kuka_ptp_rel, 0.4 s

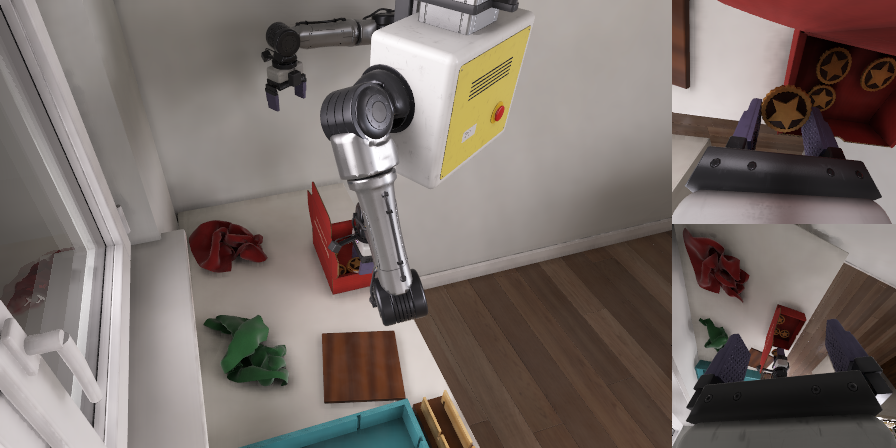R joints 75 19 -79 94 76 -96 73, 517 -27 448, 0 0 -100, 0 -100 0, 94. L joints -29 9 -40 113 -18 -86 99, 132 76 116, 5 9 -99, 86 -51 0, 51. Torso joints 684. Base. Camera -450 831 1117, 50 -55 -67, -74 -67 0

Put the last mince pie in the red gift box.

L: PTP_REL {A1 10.59, A2 -9.10, A3 -0.34, A4 -9.77, A5 -0.03, A6 -3.86, A7 -1.63}
L: GRIP(50.8)
